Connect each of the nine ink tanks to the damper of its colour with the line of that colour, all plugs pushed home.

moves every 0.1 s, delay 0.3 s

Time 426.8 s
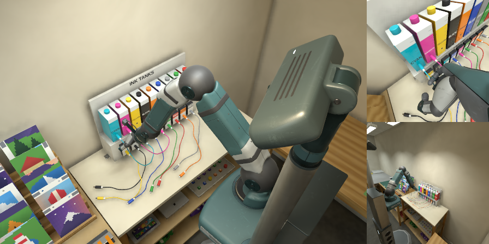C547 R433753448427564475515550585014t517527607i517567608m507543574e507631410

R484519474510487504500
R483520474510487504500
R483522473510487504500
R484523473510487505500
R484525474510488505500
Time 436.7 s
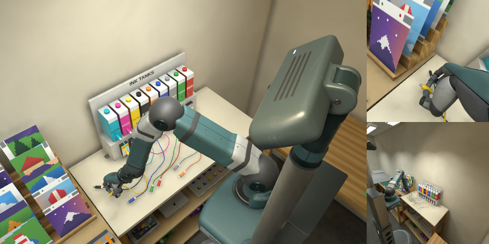C547 R426782411489596472424510564002t518534606i519557608m507545562e486650399

R517482515493514498500t501505498
R517481515493515499500
R517481515493515499500
R517481515493515498500
R517481515493515498500
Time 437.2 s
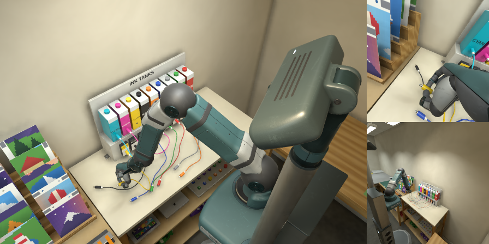C547 R435774416483592463443521579002t518534606i518557608m507545562e494640402

R517482515493516499500
R518484515494516499500
R517486515494515499500
R517488515494515499500
R516490515494516499500
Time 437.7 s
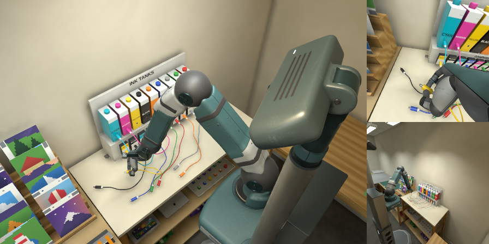C547 R444763424473587458469534589002t518534606i518557608m507545562e505630404

R517493515494516499500
R517496516494516499500
R515498518495516499500
R513498520495516499500
R512498522495516499500
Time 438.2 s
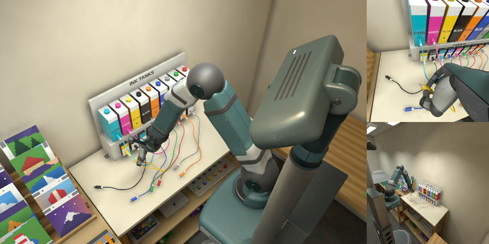C547 R453757432460582458499545589002t518534606i518557608m507545562e513625405

R511498523495516499500
R511499524495516500500
R510499524495516500500
R508498526495516500500
R507499527495516499500
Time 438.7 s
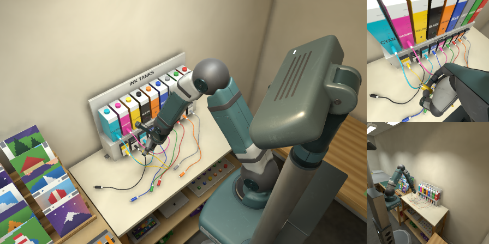C547 R459756443449578464526554580002t518534606i518557608m507545562e516624409

R505499528495516499500
R503499529496516500500t501506497
R499501530496515500500
R494503529497512500500t501508496i502492495
R491507526497509500500t500506497i501493496
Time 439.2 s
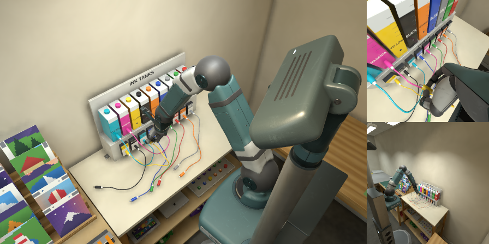C547 R462755458440576475549560563002t518534606i518557608m507545562e518626415

R490511522498507500500t501508497
R491511517499504500500t501509496i502491495
R492509512500502500500t501510495i502490494
R496505506t501509496i502491495
Rt501505498i500494497
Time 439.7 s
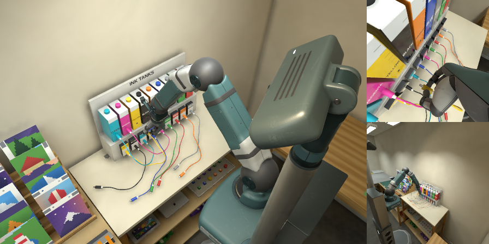C547 R458758472436575482560563549002t518534606i518556608m507545562e515633422

hold
hold
hold
hold
R495500507501498500500
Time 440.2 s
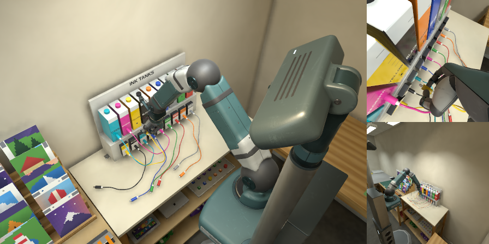C547 R457760474436575483561563548002t518534606i518556608m507545562e513636425

R490501514501496500500
R488502517
R487501516
R489501513500500500500
R491500510
R493500508
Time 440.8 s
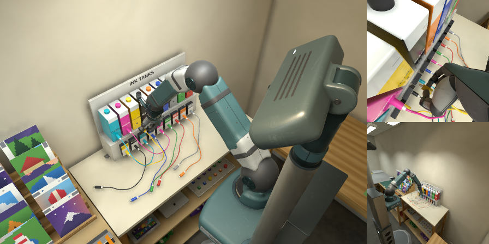C547 R453761479437575482559562551002t518534606i518556608m507545562e512639427

R495500506
R497499503
R498498502
R498496502t501507497i501493496
R498496502t502508496i502492495
